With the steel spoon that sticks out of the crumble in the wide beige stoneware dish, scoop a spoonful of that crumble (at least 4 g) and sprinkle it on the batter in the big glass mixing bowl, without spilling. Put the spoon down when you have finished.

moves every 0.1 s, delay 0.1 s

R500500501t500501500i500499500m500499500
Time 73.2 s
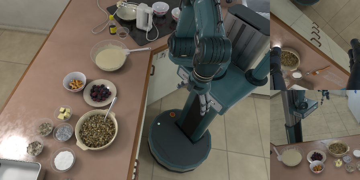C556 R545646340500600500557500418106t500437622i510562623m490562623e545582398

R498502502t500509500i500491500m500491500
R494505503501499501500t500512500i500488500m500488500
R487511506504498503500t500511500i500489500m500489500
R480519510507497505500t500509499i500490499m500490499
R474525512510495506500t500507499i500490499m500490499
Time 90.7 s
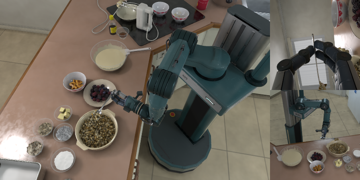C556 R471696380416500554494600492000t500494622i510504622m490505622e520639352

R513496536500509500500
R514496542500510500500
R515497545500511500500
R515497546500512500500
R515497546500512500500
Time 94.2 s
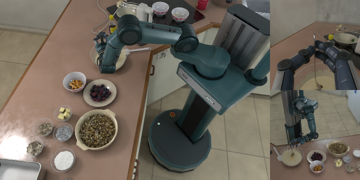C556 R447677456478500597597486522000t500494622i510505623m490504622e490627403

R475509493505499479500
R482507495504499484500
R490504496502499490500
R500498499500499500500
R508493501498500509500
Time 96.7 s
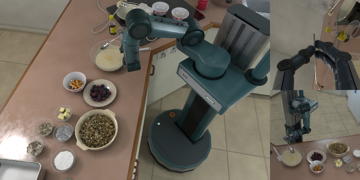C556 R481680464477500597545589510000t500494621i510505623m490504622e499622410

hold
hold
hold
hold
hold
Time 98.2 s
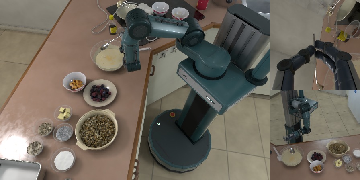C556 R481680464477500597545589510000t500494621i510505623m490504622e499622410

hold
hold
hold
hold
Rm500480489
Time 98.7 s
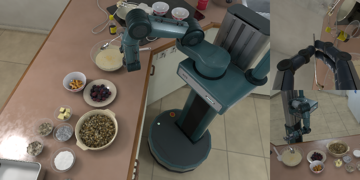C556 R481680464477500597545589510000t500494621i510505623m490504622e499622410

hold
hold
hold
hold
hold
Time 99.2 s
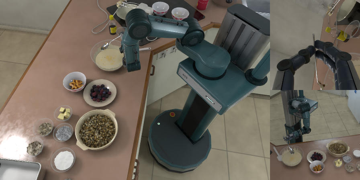C556 R481680464477500597545589510000t500494621i510505623m490505623e499622410

hold
hold
hold
hold
hold
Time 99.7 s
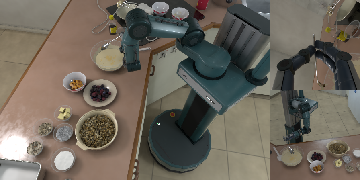C556 R481680464477500597545589510000t500494621i510505623m490505623e499622410

hold
hold
hold
hold
hold
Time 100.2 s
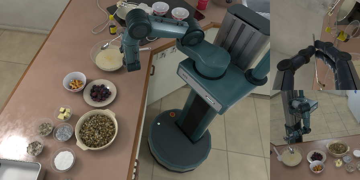C556 R481680464477500597545589510000t500494621i510505623m490505623e499622410

hold
hold
hold
hold
hold
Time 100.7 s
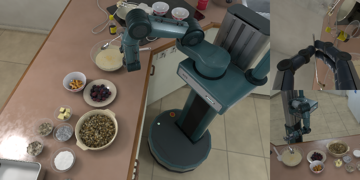C556 R481680464477500597545589510000t500494621i510505623m490505623e499622410

hold
hold
hold
hold
hold
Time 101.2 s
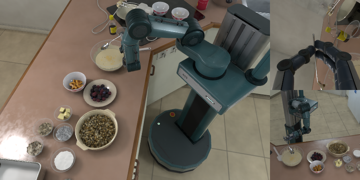C556 R481680464477500597545589510000t500494621i510505623m490505623e499622410

hold
hold
hold
hold
hold
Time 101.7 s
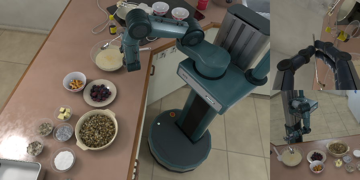C556 R481680464477500597545589510000t500494621i510505623m490505623e499622410

hold
hold
hold
hold
hold
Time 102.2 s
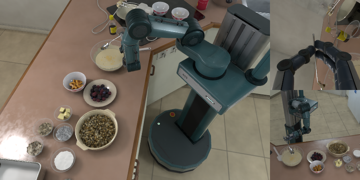C556 R481680464477500597545589510000t500494621i510505623m490505623e499622410

hold
hold
hold
hold
hold
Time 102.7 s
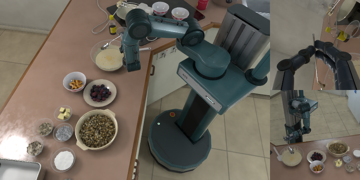C556 R481680464477500597545589510000t500494621i510505623m490505623e499622410

hold
hold
hold
hold
hold
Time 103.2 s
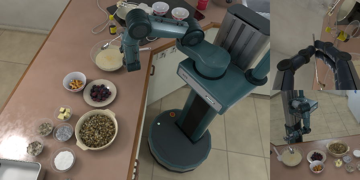C556 R481680464477500597545589510000t500494621i510505623m490505623e499622410

hold
hold
hold
hold
hold
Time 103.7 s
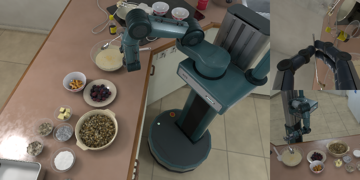C556 R481680464477500597545589510000t500494621i510505623m490505623e499622410

hold
hold
hold
hold
hold
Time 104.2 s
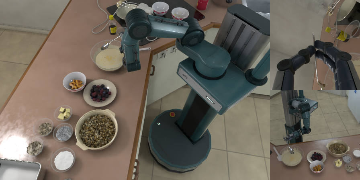C556 R481680464477500597545589510000t500494621i510505623m490505623e499622410

hold
hold
R502501498500499502500
R503502495499498504500
R505505491498496507500e505505494
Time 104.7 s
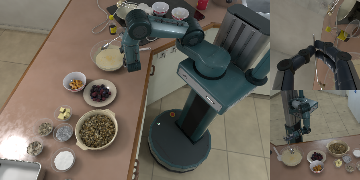C556 R481680463476500597543590511000t500494621i510505623m490505623e499623409

R506508487497494510500
R506510483496492512500
R505511479495491513500
R503510475495490512500
R501509471496490509500
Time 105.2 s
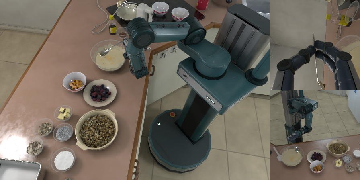C556 R483686453461501592521597509000t500494621i510504623m490505623e502628400

R499508467497490506500
R498506463498489504500
R496506460500489502500
R495508459500490501500
R495509459500490500500
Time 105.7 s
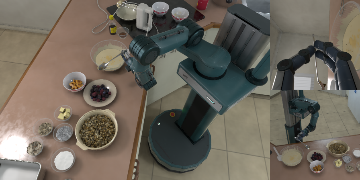C556 R480690433444500583513599509000t500494621i510504623m490505623e506633381

R494509458501490499500
R493509458502490498500
R493509458501490498500
R494509458501490499500
R494509459501490499500
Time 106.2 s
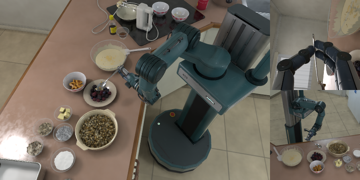C556 R476695410429499571513598514000t500494621i510504623m490505623e512638364

R493509459501490499500
R492510458501490498500
R492511459502490498500
R493513463502491498500
R495516468502493498500
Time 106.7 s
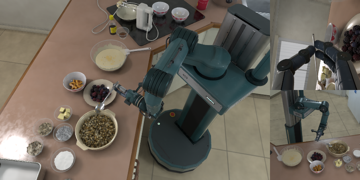C556 R471701387418500557513597520000t500494621i510504623m490505623e517644353

R496518473502495498500
R497519478503496498500
R498519483503497498500
R499517489
R499515494501499499500e504515503
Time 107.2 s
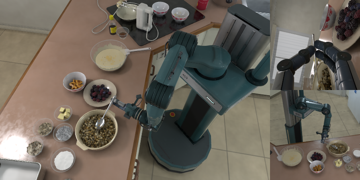C556 R469712376415500552515596525000t500494621i510505623m490505623e519654349

R500512498
R500509501
R500506501
R500504500
R501502500
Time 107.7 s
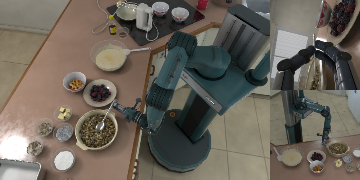C556 R469716375414500552515595526000t500494621i510505623m490504623e520659350

hold
hold
hold
Rt500515492i500487493m500487493
Rt500504499i500497499m500497499
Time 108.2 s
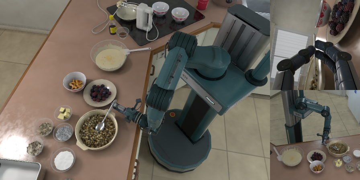C556 R469717375414500552516595526000t500494621i510505623m490504623e520659350

Rt500499500i500501500m500501500
Rt500498500i500502500m500502500
Rt500497499i500503499m500503499
Rt500495499i500505499m500506499
Rt500490500i500510500m500510500
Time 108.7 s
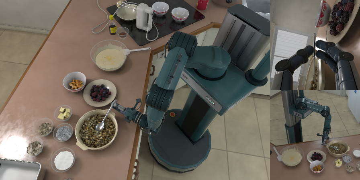C556 R469717375414500552516595526004t500490622i510509622m490508622e520659350

Rt500492501i500508501
hold
hold
Rt500495500i500506500m500506500
R503500499t500486500i500514500m500514500
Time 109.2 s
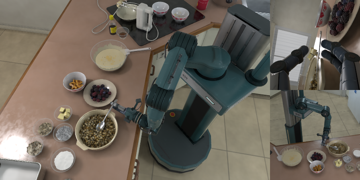C556 R469717375414500552516595526021t500482622i510517623m490517623e520659350

R508499497t500479500i500522500m500521500
R513497494t500479500i500521500m500521500
R517494491
R520488489
R520480488
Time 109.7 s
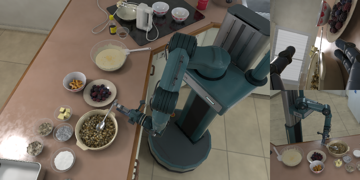C556 R476714370414500551516595526067t500458623i510540624m490540623e526656344

R515471489
R510467491
R504468494
R501473496
R499481498
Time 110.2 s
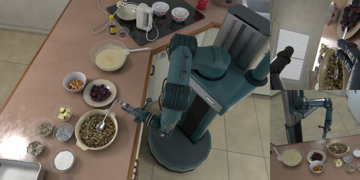C556 R481698365414500551516595526069t500457622i510541623m490541623e531641341

R499488499
hold
R500498501
hold
hold
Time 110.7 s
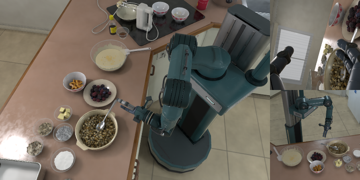C556 R480695365414500552516595526069t500457622i510541623m490541623e530638341

hold
hold
hold
hold
hold
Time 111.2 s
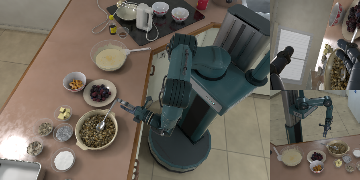C556 R480695365414500552516595526069t500457622i510541623m490541623e530638341

hold
hold
hold
hold
hold
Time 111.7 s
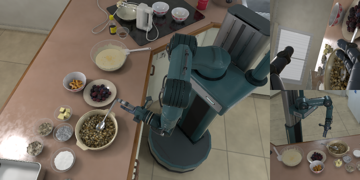C556 R480695365414500552516595526069t500457622i510541623m490541623e530638341

hold
hold
hold
hold
hold
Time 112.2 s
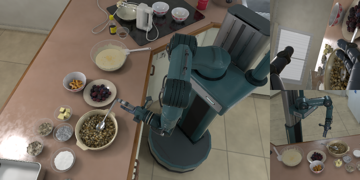C556 R480695365414500552516595526069t500457622i510541623m490541623e530638341

hold
hold
hold
hold
hold
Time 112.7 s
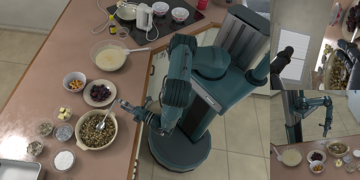C556 R480695365414500552516595526069t500457622i510541623m490541623e530638341

done
